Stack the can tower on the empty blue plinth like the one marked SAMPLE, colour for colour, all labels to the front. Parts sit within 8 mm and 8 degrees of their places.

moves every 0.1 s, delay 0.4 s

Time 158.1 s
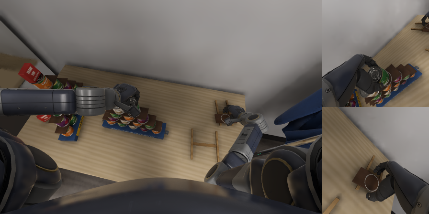C564 R600696333499600500498500600068t515505625i524588626m506589626r490540566l479539559e555631249 L474633318500600500465500406049t516486624i523422625m506422625r490457556l478458551e388562282 E500563

Lt502465491
hold
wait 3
R499500500
hold
hold
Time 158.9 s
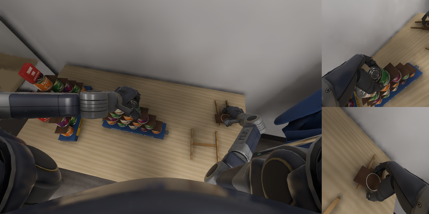C564 R600698332500600500498500600068t515505625i524588626m506589626r490540566l479539559e555631249 L474636318500600500465500406049t516486624i523422625m506422625r490457556l478458551e388564282 E500563

Lt501464490
hold
Rt500507500i500493500m500492500 L500502499t500481497i499509498m500509498
R500501499t500510500i500489500m500489500 L500505499t501500500i500500501m500501500
Rt500502500i500500499m500499500 L500504499t501502500i500498500m500499500
Rt500513499i499495500m500494499r500500498l500501499 Lt501502500i500497500m500497500
Rt501526496i499490499m500489497r500500497l500500498 L500501498t501503500i500496500m500496500
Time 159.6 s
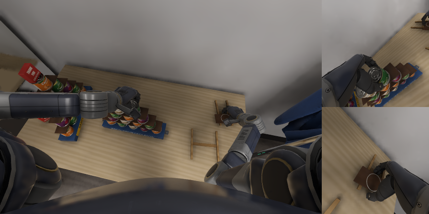C564 R600698333500600500498500600068t515505625i524588626m506589626r490540566l479539559e555631249 L474636318500600500465500406049t515486624i523422625m506422625r490457556l478458551e388564282 E500563

Rt502535492i499482498m500482496l501500497 Lt500507500i500493500m500492500r500501502l500501501
Rt502532492m500483495r500500497l501500497 L500495499t500507500i500493500m500492500r500500504l501502505
Rt503533492i499481497m499481495r500500497 L500486499t499504500m500495500r500501504l500501504
R500495499t502530493i498483498m499482496l500500498 L498474499500501500500r500503504l501502504e497476499
R500487499t502527494i498485498m499484497r500500497l500500498e500500500 L494463499500503500500r500502504l500501504e493459492
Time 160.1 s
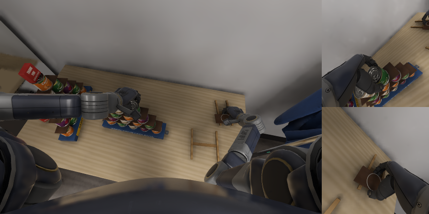C564 R600698333500600500498500600053t515514625i524582626m506582625r490540564l479539558e555631249 L474637318500600500465500406058t516490624i524418626m506418625r490457556l478458551e389566282 E500563

R498475499t502524495i499487498m500487497l500501498e499500494 L486457499500505500500t500499500r500502504l501501504e489445477
R495463498t502520497i499489499m500489498r500501497l500501498 L477455498500508500500r500500502l500499503e484445456
R490455497500501500500t501518497i500491499m500490498l500501498 L469457498500510500500t500499500r500500502l501500502e482462438
R482452496500503500500t501516497i499492499m499491498r500501498l500501498 L463462498500511499500e483486429
R474454496500503500500t501515498m499492499 L458467499499511499500r500500502e487501431
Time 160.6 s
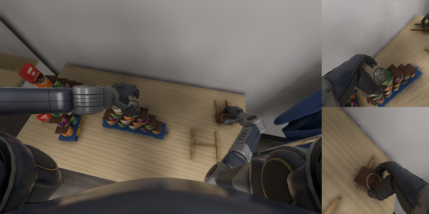C564 R600695332499600500498500600052t515514625i523581625m506581625r490540560l479539554e555631247 L471625318500600500462500407069t515496624i524412626m506411625r490460563l478461557e386549277 E500563

R468457496500503500500t501517498m500491498r500501499l500501499 L455471499499512500500e493510441
R464462495499503500500t501522497i500490499m500490498 L454474499500512500500e497517450
R461466495499504501500t501524496i500489499m500489498r499501499 L453476499500512500500e499522462
R459469494500504501500r499501499 L453478498500512500500e500522472
R456471494500503500500r499502499 L453479497500512500500e501517482
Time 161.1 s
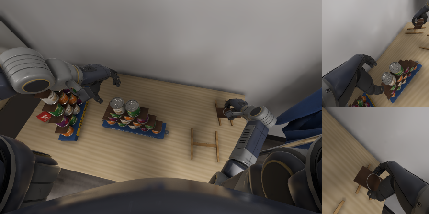C564 R591670331500600501501499600053t515513624i523581625m506581625r490541557l478541551e555630238 L452604318500600500446500416068t515495624i524412626m506411625r490460566l479461560e379541242 E500563

R454474495500503500500t502522497 L453481498499511500500e500511490
R454476495500503501500 L454486499499509500500e500508496
R453478495500503501500 L463494499500507501500e500506498
R452479496500504501500 L477504499500504501500
R452480496500504501500t501521497i499490499 L489507499
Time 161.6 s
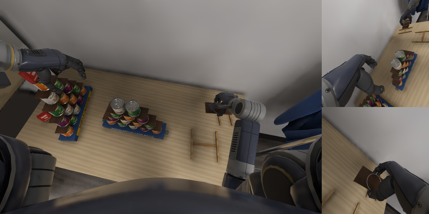C564 R568653328501600500508500600052t515513624i524581625m506581625r490543556l478542551e559629230 L426591317501600501429501429068t515495624i524412626m506411625r490460566l479461560e380551228 E500563

R451482496500503501500m500490498 L497505499
R451483496500503500500t501520497
R451484496499503500500
R450485496 L501499499
R450485497500501501500
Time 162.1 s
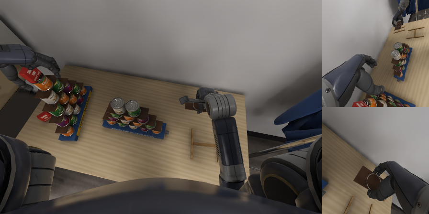C564 R541641325500600500514500599053t515513624i524581625m506581625r490543556l478542551e562630237 L411591316501600500423501436068t515495624i524412626m506411625r490460566l479461560e380554227 E500563

R450485497
R450485496
R450485496
R450485496
R450485496
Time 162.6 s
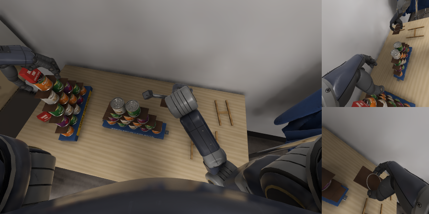C564 R513633323500600500518500598053t515513624i524581625m507581625r490543556l478542551e553630257 L411591316500600500424500436068t515495624i524412626m506411625r490460566l479461560e380554227 E500563

R450485496
R452487496500500500500
R454491496
R463499497
R477507498
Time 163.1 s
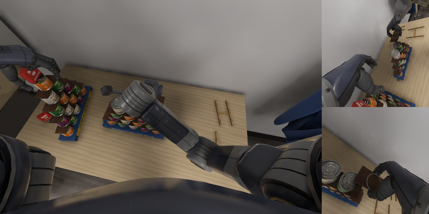C564 R485625321500600500518500598053t515513624i524581625m507581625r490543556l478542551e535622273 L411591316500600500424500436068t515495624i524412626m506411625r490460566l479461560e380554227 E500563

R490509499
R498505499
hold
hold
hold
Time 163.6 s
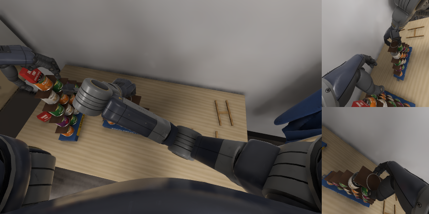C564 R466624319501600500518500598053t515513624i524581625m507581625r490543556l478542551e525616275 L412591316500600500424500435068t515495624i524412626m506411625r490460566l479461560e381554227 E500563

hold
hold
hold
R502499499
hold
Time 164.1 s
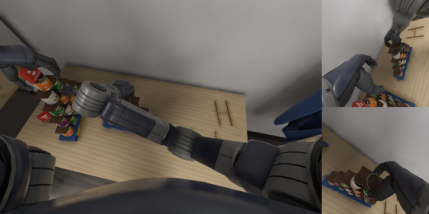C564 R465625319500600500518500598053t515513624i524581625m507581625r490543556l478542551e524616275 L411591316500600500424500436068t515495624i524412626m506411625r490460566l479461560e380554227 E500563

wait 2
R501504499
R501509499
R501512499
R501511499
R501508499
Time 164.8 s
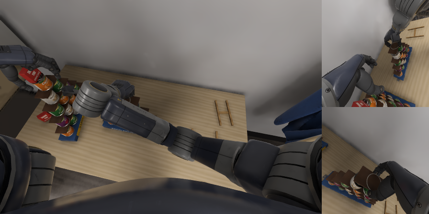C564 R466625319500600500518500598053t515513624i524581625m507581625r490543556l478542551e525617275 L411591316500600500424500436068t515495624i524412626m506411625r490460566l479461560e380554227 E500563

R501505499
R501502499
hold
hold
R501501499t502516498i499493499m499492498
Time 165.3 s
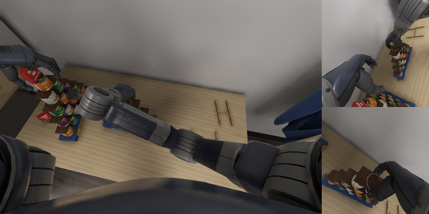C564 R466631319500600500518500598053t515513624i524581625m507581625r490543556l478542551e527618274 L411591316500600500424500436068t515495624i524412626m506411625r490460566l479461560e380554227 E500563

R501503499t500505500i500498500m500497500
Rt500499500i500501500m500501500
Rt499498500i500502500m500502500
Rt500497500i500503500m500504500
R501499498t500496500i500504500m500504500
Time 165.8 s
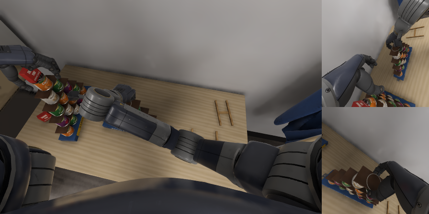C564 R466632319500600500518500598053t516512625i524581625m506581625r490543556l478542551e527619273 L411591316500600500424500436068t515495624i524412626m506411625r490460566l479461560e380554227 E500563

R501491498t500494500i500506500m500506500r500498504l500499504
R504481496i500504500m500504500r500499503l500499503
R514478485500498500500t500498500r500498507l501498506
R525481472500496500500r500499504l501499503e507511483
R533492463500494500500r500500504l500500503e513520463
R538502459500493500500r500500502l500500502e521522453
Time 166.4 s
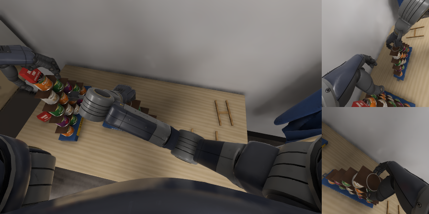C564 R466630319500600500518500598066t515506625i524587625m506587626r490542558l478541553e526618274 L411591316500600500424500436068t515495624i524412626m506411625r490460566l479461560e380554227 E500563

R540509458500493500500r500500502e532520457
R540512459500493499500r500500502e541516466
R539514460500493499500r500500502l501500501e547512473
R539515460500494499500r500499501
R538517460499495500500r500499501
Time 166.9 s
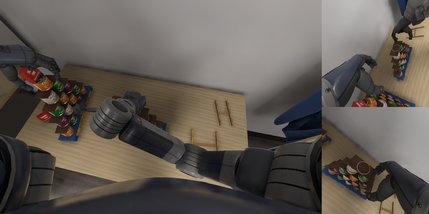C564 R481625303499600500509500600068t515505625i524588625m506588626r490541564l478540558e537627257 L412591316500600500424500436068t515495624i524412626m506411625r490460566l479461560e380554227 E500563

R537518460499497500500
R536521460
R535524462
R531529467
R525532473
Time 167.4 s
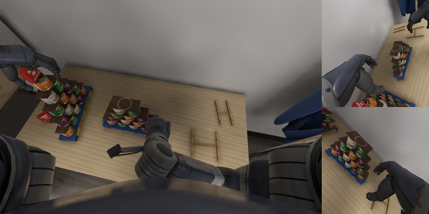C564 R502633282499600500498500600068t515505625i524588625m506588626r490540566l479539559e567630245 L411591316500600500424500436068t515495624i524412626m506411625r490460566l479461560e380554227 E500563

R516530483
R508523492
R503513497
hold
hold
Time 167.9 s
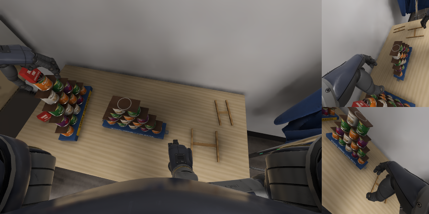C564 R518648265500600500497500600068t515505625i524588625m506588626r490540566l479539559e595621244 L411591316500600500424500436068t515495624i524412626m506411625r490460566l479461560e380554227 E500563

hold
B500502500
B499508500
B498517500
B498526501
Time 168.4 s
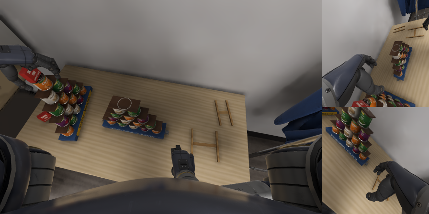C564 R519653264500600500497500600068t515505625i524588625m506588626r490540566l479539559e597620244 L411591316500600500424500436068t515495624i524412626m506411625r490460566l479461560e380554227 E500563

B497535501
B496542501
B496548501
B496553501
B495557501
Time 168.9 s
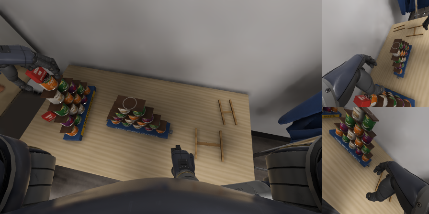C564 R519653264499600500497500600068t515505625i524588625m506588626r490540566l479539559e595620244 L411591316500600500424500436068t515495624i524412626m506411625r490460566l479461560e378554227 E500563

B494559501
B494561502
B494561502
B495559501
B495555501
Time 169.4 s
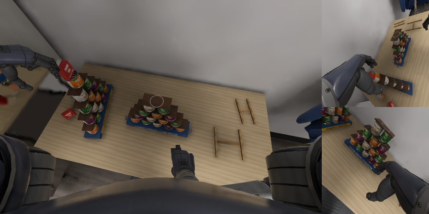C564 R519653264500600500497500600068t515505625i524588625m506588626r490540566l479539559e596620243 L411591316500600500424500436068t515495624i524412626m506411625r490460566l479461560e380554227 E500563

B496551501
B496546501
R502500499 B496540501
B497533501
B498524501
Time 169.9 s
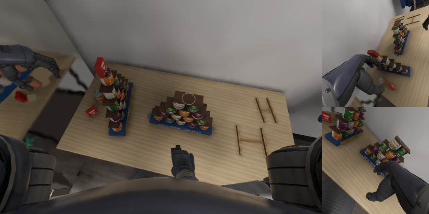C564 R520653264500600500497500600068t515505625i524588625m506588626r490540566l479539559e598620244 L412591316501600500424501435068t515495624i524412626m506411625r490460566l479461560e381554227 E500563

B499515500
B499506500
hold
hold
hold
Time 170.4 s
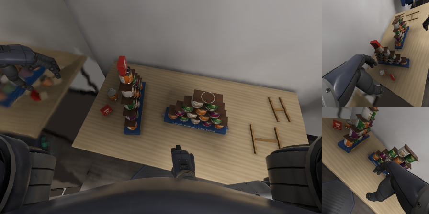C564 R520653264500600500497500600068t515505625i524588625m506588626r490540566l479539559e599620244 L412591316501600500424501436068t515495624i524412626m506411625r490460566l479461560e381554228 E500563

hold
hold
hold
hold
hold
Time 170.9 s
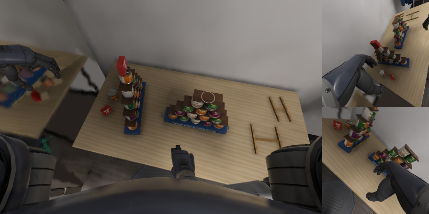C564 R519653264500600500497500600068t515505625i524588625m506588626r490540566l479539559e596620244 L411591316500600500424500436068t515495624i524412626m506411625r490460566l479461560e379554227 E500563

L504507504
L505517510500499501500
L506529517500498500500
L507538522500497500500e498515519
L509544525500495500500e498513520
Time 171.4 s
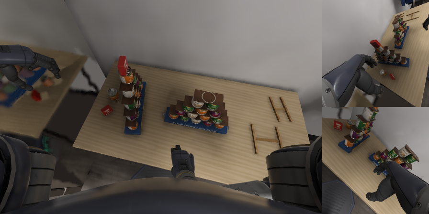C564 R519653264500600500497500600068t515505625i524588625m506588626r490540566l479539559e596620244 L411592317500600500424500436068t515495624i524412626m506411625r490460566l479461560e379555228 E500563

L511546526500494501500
L511547527501493501500
L510546527501493500500
L509546526501493500500e504519524
L510547527501493500500
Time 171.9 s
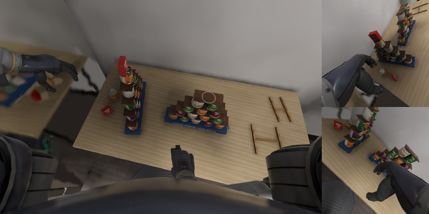C564 R519652264500600500497500600068t515505625i524588625m506588626r490540566l479539559e596620244 L415613329500600499428499430068t515495624i524412626m506411625r490460566l479461560e378562239 E500563

L510547527501493501500
L510547527501493501500
L510546527501493500500e513522528
L510547527500493500500e515521529
L509547527501493501500e519524529
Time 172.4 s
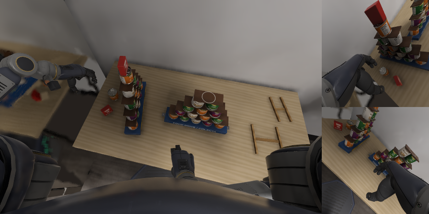C564 R519653264500600500497500600068t515505625i524588625m506588626r490540566l479539559e596620244 L420640345500600499438500422068t515495624i524412626m506411625r490460566l479461560e381575253 E500563

L509546527501494501500e522525528
L509544527501494500500e525525528
L508540525501495500500e527524526
L506531519e524518520
L504521512
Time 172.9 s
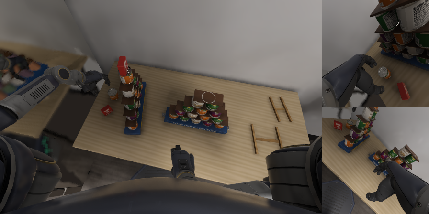C564 R519653264500600500497500600068t515505625i524588625m506588626r490540566l479539559e596620243 L424666360500600499448499415068t515495624i524412626m506411625r490460566l479461560e390588269 E500563

L502510506
hold
L500499499
hold
L500501499500499500500
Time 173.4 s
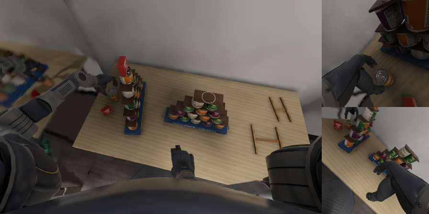C564 R519653263500600500497500600068t515505625i524588625m506588626r490540566l479539559e596620243 L427681369500600500451500413068t515495624i524412626m506411625r490460566l479461560e401597279 E500563

L500507499
L501514499500499500500
L501517499
L500517499
L500513499
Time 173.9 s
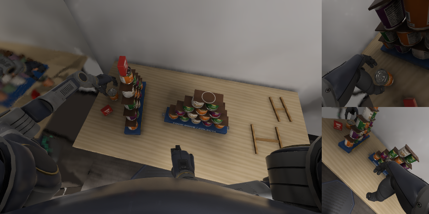C564 R519653264500600500497500600068t515505625i524588625m506588626r490540566l479539559e596620243 L427683369500600500452500412068t515495624i524412626m506411625r490460566l479461560e401598279 E500563

L501509499
hold
L500501499
hold
L501499499
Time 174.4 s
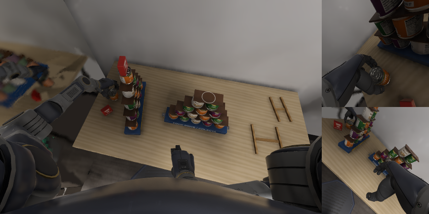C564 R519653263500600500497500600068t515505625i524588625m506588626r490540566l479539559e596620243 L427691369500600500453500412068t515495624i524412626m506411625r490460566l479461560e407603280 E500563

Lt500496500i500503500m500504500
Lt500488500i500511500m500512500
L500500500t500488500i500511500
Lt500489500i500511500m501512500
L501500499t500496500i500502500m500502500
Lt501482498i499508499m500507498r500499498l500499498
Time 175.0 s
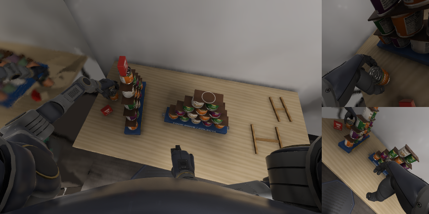C564 R519653263500600500497500600068t515505625i524588625m506588626r490540566l479539559e596620243 L427691369500600500453500412065t515493624i524414626m506413625r490460566l479461560e407603280 E500563

L500499499t502469493i498513497m499512495r500500497l501500497
L500491499t503465491i498516497m500515495
L501479499t503464491i499519497m500518495r500500497l501500497e485487498
L501464500i499520496r500500497e478478497
L501453500l500500497e475472497
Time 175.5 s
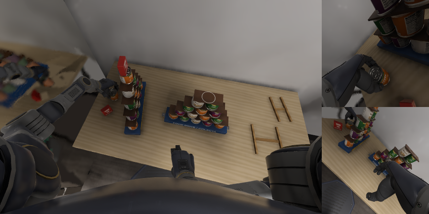C564 R519653264500600500497500600068t515505625i524588625m506588626r490540566l479539559e596620243 L427691369500600500453500412051t515487625i524421626m506421626r490460565l479461559e407603280 E500563

L503446500r500500497l500500498e477469498
L505444502e481468501
L509444506t503464490i498518497r500499497l500499498e486468506
L513447508e491469510
L520449513500501500500e498471516
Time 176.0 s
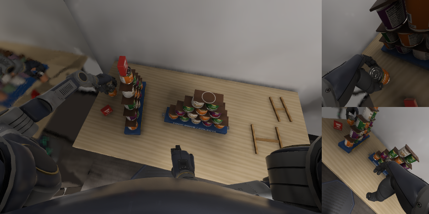C564 R519653263500600500497500600068t515505625i524588625m506588626r490540566l479539559e596620243 L427675370500600500453500412049t515486625i524421625m506422625r490460561l479461555e396591278 E500563

L525452517t504465490r500499498l500499499e505473522
L531459522e512477526
L536465525e519481531
L541473526500501500500r499498499l500499499e525486532
L544477525e529488532
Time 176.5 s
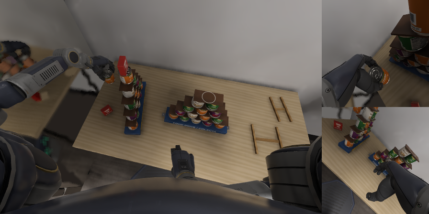C564 R519653264500600500497500600068t515505625i524588625m506588626r490540566l479539559e596620243 L434646375500600500452500412049t515486625i524421625m506422625r490459558l479460552e392574284 E500563

L548480517e528487527
L551481508e527486524
L552482497e523485519
L552483488501501500500e519487514
L550485480e516486511
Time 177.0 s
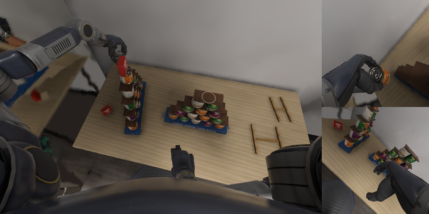C564 R519653263500600500497500600068t515505625i524588625m506588626r490540566l479539559e596620243 L454630389500600500451500413049t516486624i524421625m506422625r490457556l478458551e405566301 E500563

L548487474e514485509
L546489470500501499500e514486508
L544490467e515487508
L543490465e517487508
L543490464
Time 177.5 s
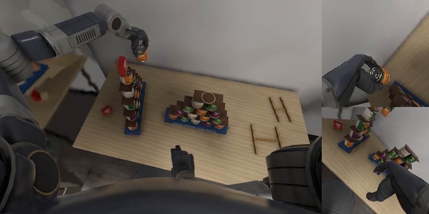C564 R519653263500600500497500600068t515505625i524588625m506588626r490540566l479539559e596620243 L482623385499600500450500413049t516486624i524421625m506422625r490457556l478458551e415558308 E500563

L542490463499501500500
L542491463
L542491464e529491509
L542491464e531490508
L542491463500501500500e534492507
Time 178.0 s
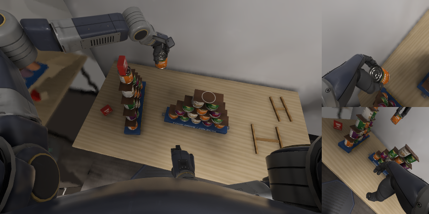C564 R519652263500600500497500600068t515505625i524588625m506588626r490540566l479539559e596620243 L507617368500600500450500414049t516486624i524421625m506422625r490457556l478458551e424551313 E500563

L542491463
L542490464
L542491465
L540496466e542497500
L535501468
